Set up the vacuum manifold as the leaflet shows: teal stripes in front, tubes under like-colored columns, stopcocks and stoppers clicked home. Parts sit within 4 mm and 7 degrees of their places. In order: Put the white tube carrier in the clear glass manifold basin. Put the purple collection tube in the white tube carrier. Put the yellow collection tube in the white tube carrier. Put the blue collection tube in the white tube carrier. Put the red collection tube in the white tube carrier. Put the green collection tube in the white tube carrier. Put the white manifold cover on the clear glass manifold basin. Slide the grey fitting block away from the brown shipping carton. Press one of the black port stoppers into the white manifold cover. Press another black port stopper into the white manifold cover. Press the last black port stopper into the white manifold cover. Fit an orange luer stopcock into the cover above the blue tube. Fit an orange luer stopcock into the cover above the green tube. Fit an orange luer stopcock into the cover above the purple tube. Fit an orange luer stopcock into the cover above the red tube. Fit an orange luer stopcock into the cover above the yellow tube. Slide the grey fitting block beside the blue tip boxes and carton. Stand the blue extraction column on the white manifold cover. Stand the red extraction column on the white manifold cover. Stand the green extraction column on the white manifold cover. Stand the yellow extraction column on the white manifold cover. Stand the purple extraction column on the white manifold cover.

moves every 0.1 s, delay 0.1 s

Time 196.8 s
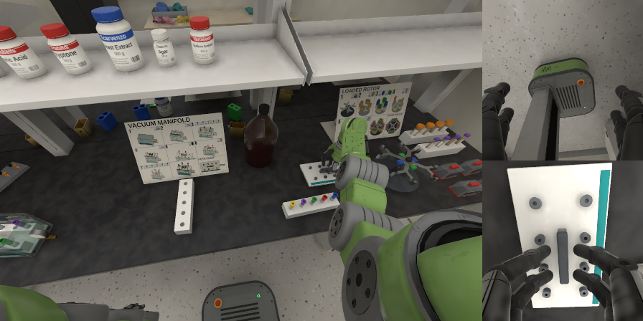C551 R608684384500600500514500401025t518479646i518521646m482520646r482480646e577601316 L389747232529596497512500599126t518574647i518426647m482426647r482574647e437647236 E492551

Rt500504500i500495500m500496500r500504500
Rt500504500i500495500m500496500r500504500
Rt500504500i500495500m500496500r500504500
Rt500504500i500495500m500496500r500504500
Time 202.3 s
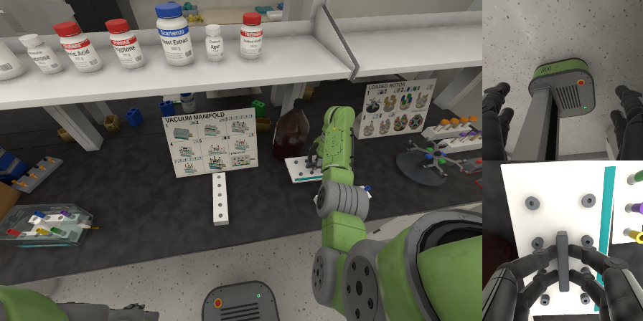C551 R583662374500600500512500401007t518489645i518512646m482513645r482490645e558606299 L389747232529596497512500599126t518574647i518426647m482426647r482574647e433647235 E492551

B494566501
B493568501
B493570501
B493570501
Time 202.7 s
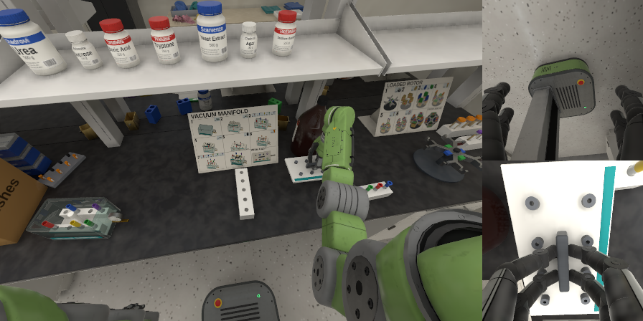C551 R583662374500600500512500401007t518489645i518512646m482513645r482490645e558606299 L389747232529596496512500599126t518574647i518426647m482426647r482574647e433647235 E492551

B493570501
B493570501
B493570501
B493569501
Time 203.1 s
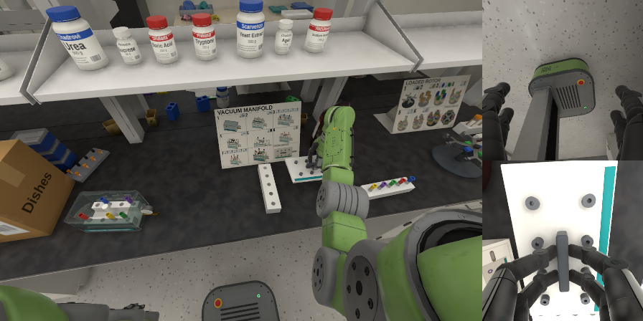C551 R583662374500600500512500401007t518489645i518512646m482513645r482490645e558606299 L390747232529596497512500599126t518574647i518426647m482426647r482574647e434647235 E492551

B493567501
B494564501
B494562501
B495559500
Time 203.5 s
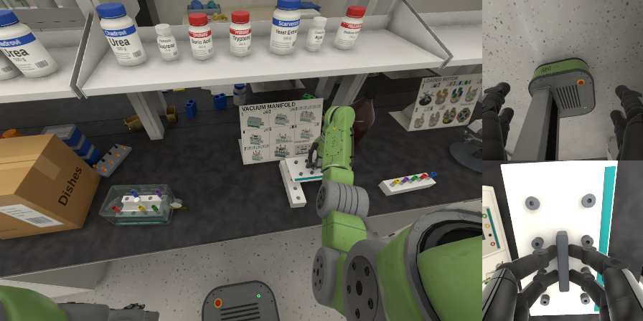C551 R583662375500600500512500401007t518489645i518512646m482513645r482490645e562606300 L390747233529596497512500599126t518574647i518426647m482426647r482574647e438647236 E492551

B495555500
B495551501
B495547501
B496542500
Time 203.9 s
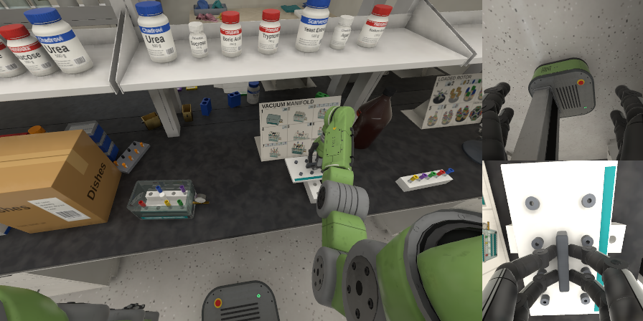C551 R583662374500600500512500401007t518489645i518512646m482513645r482490645e560606300 L390747232529596497512500599126t518574647i518426647m482426647r482574647e435647235 E492551

B496537500
B497532501
B497527501
B498521500
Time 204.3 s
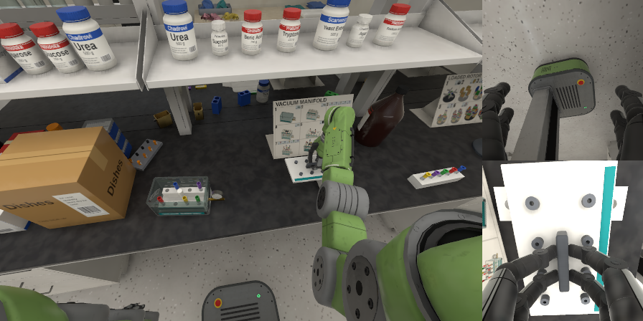C551 R583662375500600500512500401007t518489645i518512646m482513645r482490645e561606300 L390747233529596497512500599126t518574647i518426647m482426647r482574647e437647236 E492551

B498515500
B499509500
hold
hold
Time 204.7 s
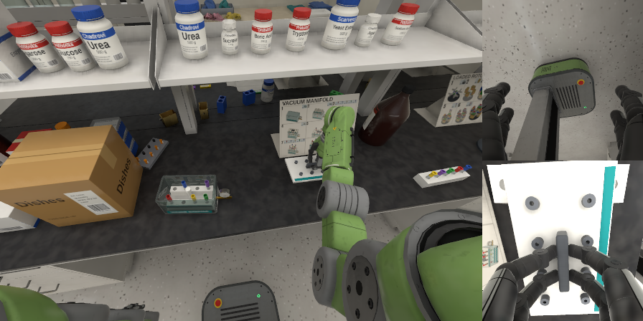C551 R583662375500600500512500401007t518489645i518512646m482513645r482490645e563606300 L390747233529596497512500599126t518574647i518426647m482426647r482574647e438647236 E492551

hold
hold
hold
hold
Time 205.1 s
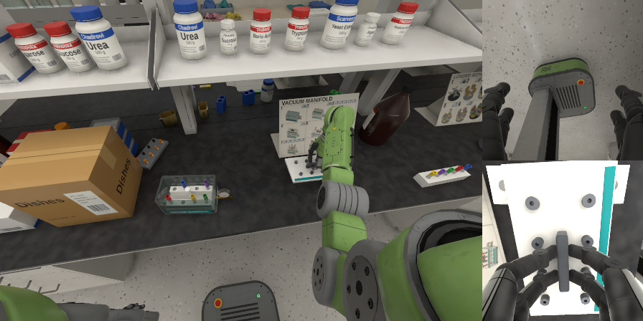C551 R583662374500600500512500401007t518489645i518512646m482513645r482490645e561605300 L389747232529596497512500599126t518574647i518426647m482426647r482574647e437647236 E492551

R485489495
R471481492
R459478490500501500500
R451480488
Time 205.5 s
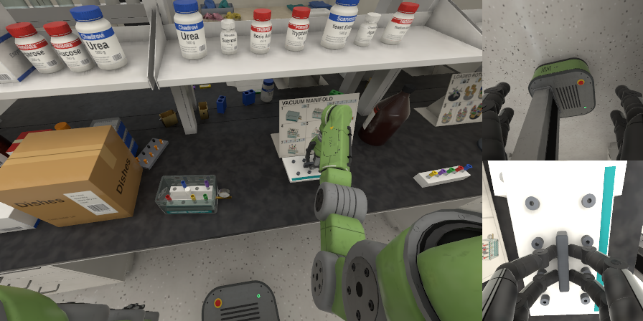C551 R575658373500600501511501401007t518489645i518512646m482513645r482490645e557605297 L389747232529596497512500599126t518574647i518426647m482426647r482574647e437647236 E492551

R447482488500502500500
R445485487i500457469r500540471
R445487487
R446489487499501501500
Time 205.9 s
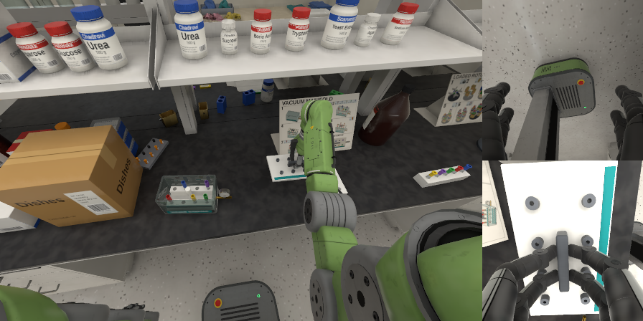C551 R554652368501600501509501400007t518489645i518512646m482513645r482490645e548605292 L390747233529596497512500599126t518574647i518426647m482426647r482574647e437647236 E492551

R446490488499502501500
R445491487
R445491487500501500500
R445492487500501501500
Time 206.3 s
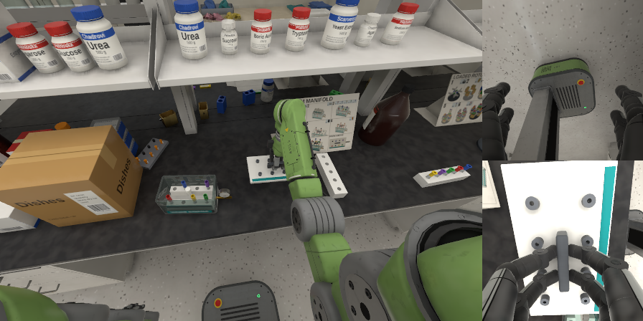C551 R531648364500600501508501400007t518489645i518512646m482513645r482490645e540605289 L390747232529596496512500599126t518574647i518426647m482426647r482574647e437647236 E492551

R446493487499502501500
R446493487
R446494487500501500500
R447494487500501501500
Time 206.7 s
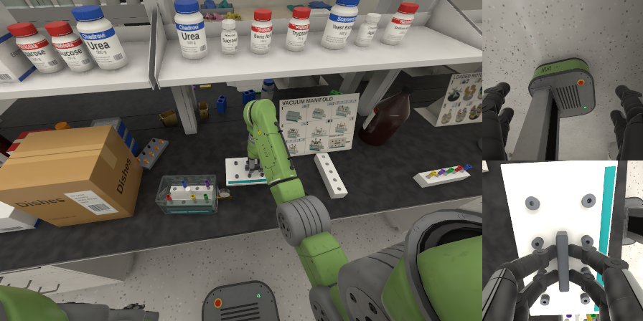C551 R508646359501600500505500400007t518489645i518512646m482513645r482490645e532605289 L390747233529596497512500599126t518574647i518426647m482426647r482574647e438647236 E492551

R447495487500502501500
R447496487
R447497487
R447497487500501501500e473495504
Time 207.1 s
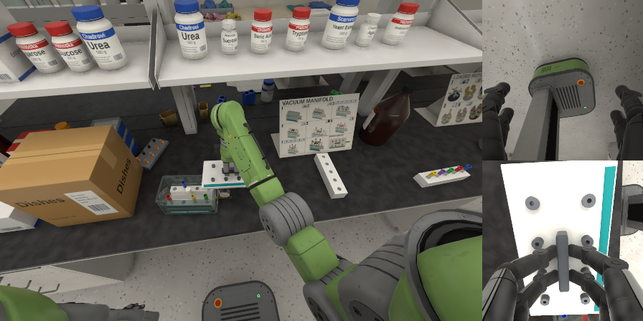C551 R486645354501600500503500400007t518489645i518512646m482513645r482490645e522604291 L390747233529596497512500599126t518574647i518426647m482426647r482574647e438647236 E492551

R447498488e472494505
R447500488501502501500e470496505 Le501501500
R447503488
R448505488
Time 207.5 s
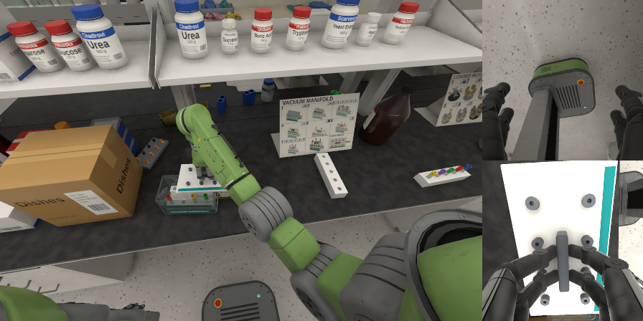C551 R463645349501600500501500400007t518489645i518512646m482513645r482490645e509602293 L390747233529596497512500599126t518574647i518426647m482426647r482574647e438647236 E492551

R455509489500501501500
R464510491
R481507494
R495501498
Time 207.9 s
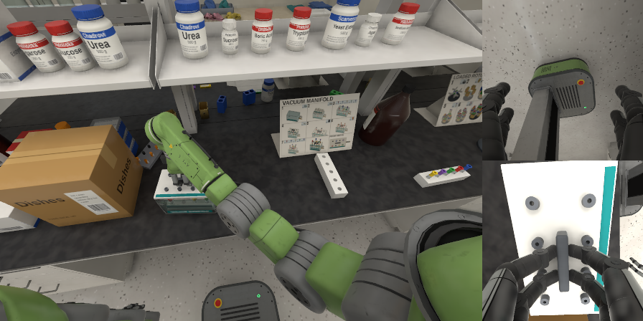C551 R445650345501600499500499400007t518489645i518512646m482513645r482490645e500601294 L390747233529596497512500599126t518574647i518426647m482426647r482574647e439648236 E492551

hold
hold
R502498499
hold
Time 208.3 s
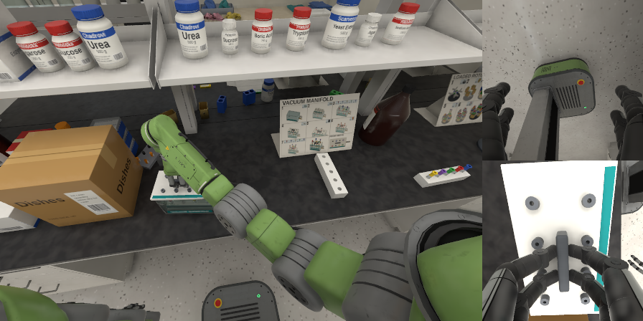C551 R445650345500600500500500400007t518489645i518512646m482513645r482490645e500602294 L390747233529596497512500599126t518574647i518426647m482426647r482574647e438648236 E492551

R501498499
R502498500
hold
hold
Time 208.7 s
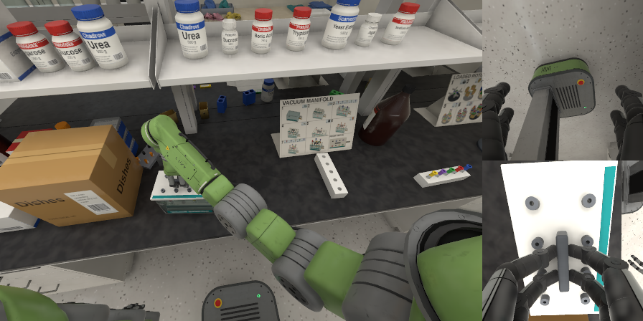C551 R445650346500600500500500400007t518489645i518512646m482513645r482490645e501602294 L390747233529596497512500599126t518574647i518426647m482426647r482574647e439648236 E492551

hold
hold
R502500498
R503503498500500501500
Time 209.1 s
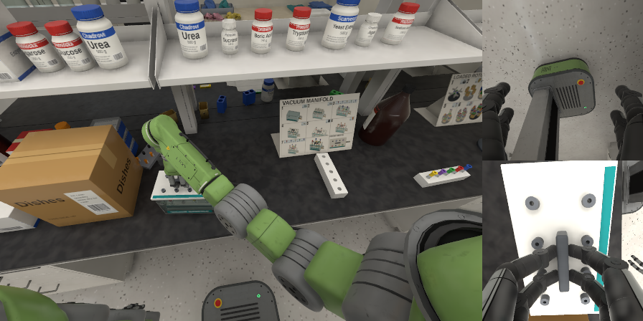C551 R445650346500600500500500400007t518489645i518512646m482513645r482490645e501602294 L390747233529596497512500599126t518574647i518426647m482426647r482574647e438648236 E492551

hold
R502501499
R501500499
R502502499
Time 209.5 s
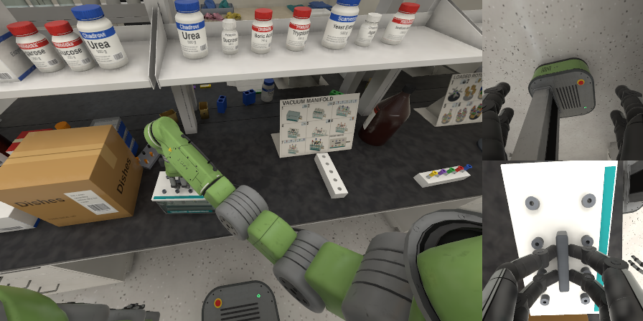C551 R445652346500600500500500400007t518489645i518512646m482513645r482490645e501603293 L390747233529596497512500599126t518574647i518426647m482426647r482574647e438648236 E492551

R502502499
R502503499
R501502498
R501501498
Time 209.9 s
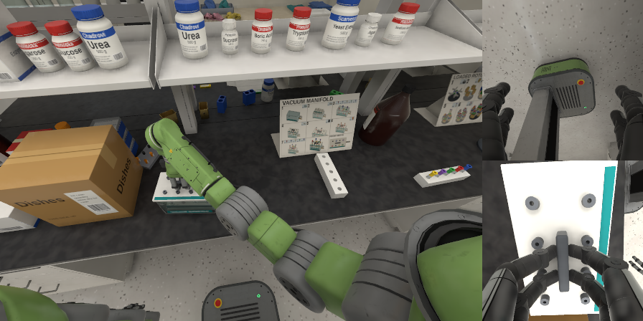C551 R445654346500600500500500400007t518489645i518512646m482513645r482490645e501605293 L390747233529596497512500599126t518574647i518426647m482426647r482574647e438648236 E492551

R501500499
hold
hold
R502500499t500523487i500466479m500467481r500532481
Rt500508496i500487495m500488495r500512495
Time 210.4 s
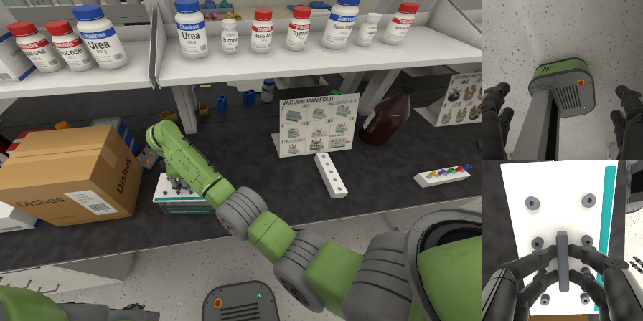C551 R445655346499600500500500400008t518488646i518512646m482513646r482489646e501605294 L390747233529596497512500599126t518574647i518426647m482426647r482574647e438648236 E492551

Rt500499500i500500501m500500501r500500501
Rt500499500i500501500m500501500r500499500
Rt500499500i500501500m500501500r500499500
Rt500499499i500502499m500502499r500499499
Rt500496500i500504500m500504500r500495500
Rt500494500i500506500m500505500r500493500
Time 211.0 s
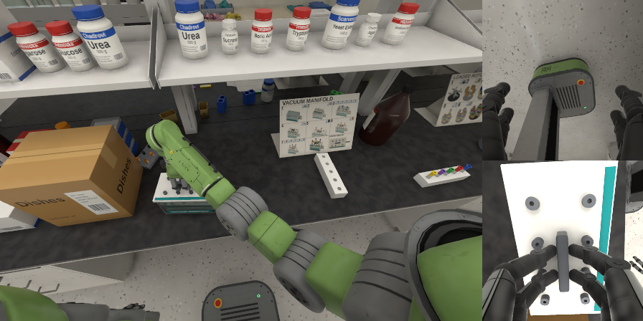C551 R445655346500600500500500400015t518485645i518516646m482516646r482486646e501605294 L390747233529596497512500599126t518574647i518426647m482426647r482574647e438648236 E492551

Rt500495501i500504500
Ri500502500m500502500
R501498498
R501497499
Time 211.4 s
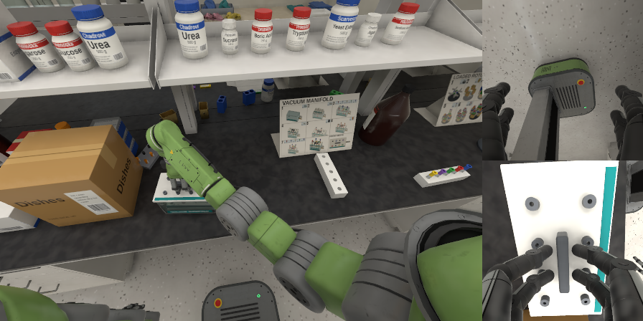C551 R445655346500600500500500400024t518480646i518520646m482520646r482480646e501605293 L390747233529596497512500599126t518574647i518426647m482426647r482574647e438648236 E492551

R501494499
R501489499
R501484499
R501479499
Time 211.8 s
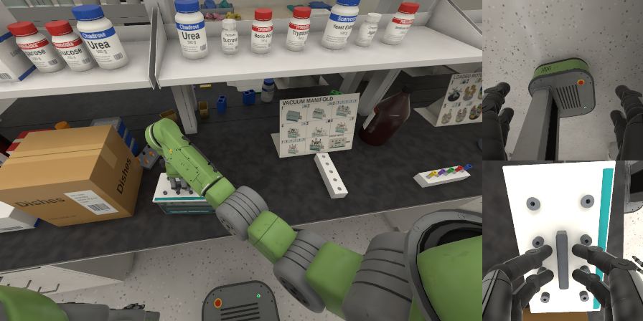C551 R445652346499600500500500400024t518480646i518520646m482520646r482480646e501603294 L390747233529596497512500599126t518574647i518426647m482426647r482574647e438648236 E492551

R501477499
R502484499
hold
hold
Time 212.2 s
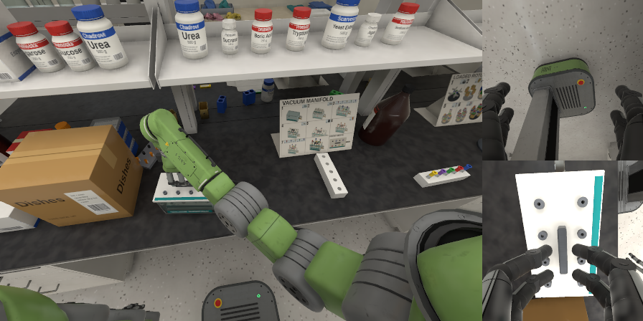C551 R445645346499600500500500400024t518480646i518520646m482520646r482480646e501600294 L390747233529596497512500599126t518574647i518426647m482426647r482574647e438648236 E492551

R501499499
R504498499t500496500i500504500m500503500r500497500
R517494501500502500500t500491500i500510500m500509500r500491500
R533490503500506500500t500486500i500514500m500514500r500486500
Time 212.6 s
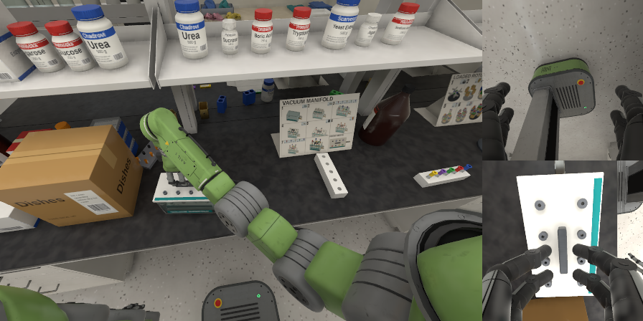C551 R448644346500600500499500400031t518476646i518523646m482523646r482477646e503600294 L390747233529596497512500599126t518574647i518426647m482426647r482574647e439648236 E492551

R550489506500517500500t500484500i500517500m500517500r500483500
R561492508500528500500t500483500i500518500m500518500r500482500e535502493 Le499499500
R567496509500534499500t500483500i500519500m500519500r500481500e538499491
R569499509499536499500t500482500i500519500m500519500r500481500e537497490 Le498499500
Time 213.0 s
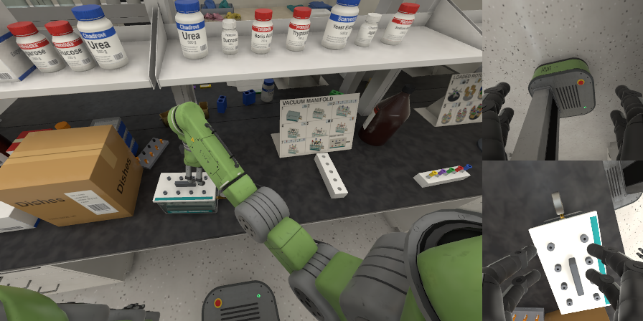C551 R470641349499600501466500406074t518455647i518544647m482544647r482456647e516602290 L390747233529596497512500599126t518574647i518426647m482426647r482574647e438647236 E492551

R568501509499536499500t500482500i500518500m500519500r500482500e535500490
R568503509499536499500t500485500i500516500m500516500r500484500e532505492
R568503509500536499500t500490500r500490500e529506493
R569505509500536499500
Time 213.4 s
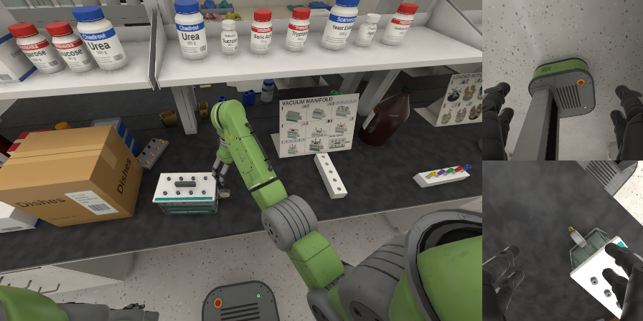C551 R498642353499600501424500435114t518435647i518565647m482565647r482435647e530604286 L390747233529596497512500599126t518574647i518426647m482426647r482574647e438647236 E492551

R569506509499535499500t500499500
R569506509499535499500
R569507509500535499500
R568508509500535499500e522506501
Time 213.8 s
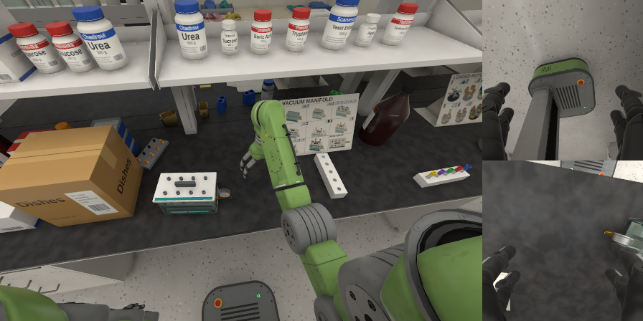C551 R526645357499600501402500480117t518434647i518566647m482566647r482434647e540607285 L390747233529596497512500599126t518574647i518426647m482426647r482574647e437647236 E492551

R568509508500535499500e521503503
R568508509500534499500e521500505
R568509509500534499500e522501508
R567510509500534499500
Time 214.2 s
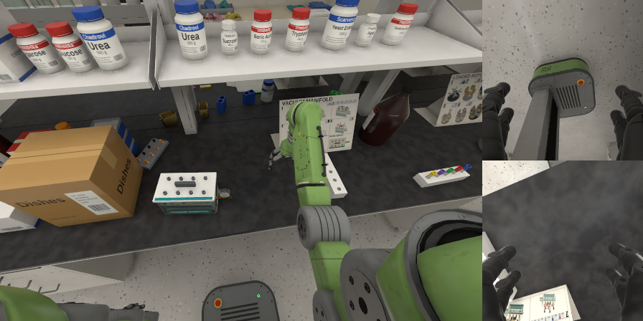C551 R553649361500600500404500529117t518434647i518566647m482566647r482434647e549608287 L390747233529596497512500599126t518574647i518426647m482426647r482574647e437647236 E492551

R567511509500533499500
R567512509501533499500
R566513508501532499500
R566514508501531499500
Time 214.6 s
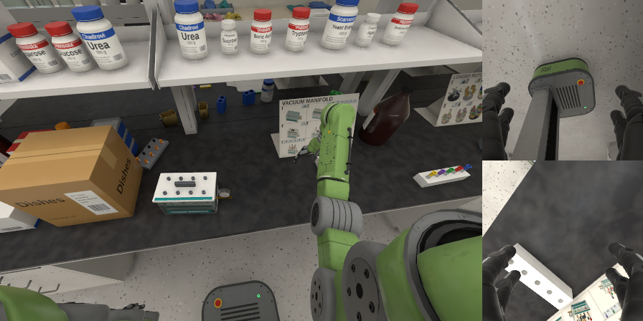C551 R581654365500600499428500569117t518434647i518566647m482566647r482434647e560611294 L390747233529596497512500599126t518574647i518426647m482426647r482574647e437647236 E492551

R564516508501528499500
R561519508501522499500
R552520507501513499500
R540518505
